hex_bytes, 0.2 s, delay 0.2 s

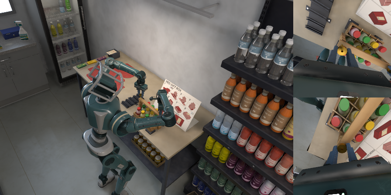R 149 1288 1309, 0 100 0, 8 0 100, 28. L -17 1260 1507, 0 100 0, 82 0 -57, 28. Base. Camera 2331, 2 65 76, 100 -3 0

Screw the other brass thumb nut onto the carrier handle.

800800800800800800FFF7F47FD87D800800800FCE800800800
